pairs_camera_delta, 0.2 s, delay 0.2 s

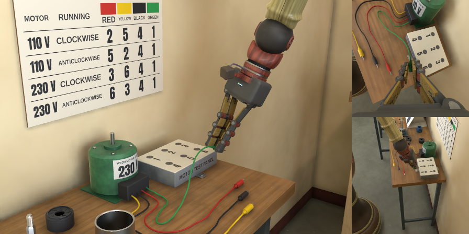R 102 62 929, -42 87 24, -54 -46 71, 10. Base. Camera 419, 0 -96 -29

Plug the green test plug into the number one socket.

position x=-40 y=-19 z=-1 rotation rx=-4.5 ry=+5.0 rz=+17.1 grip=-10 | base forward=+0 left=+0 turn_left=+0.0
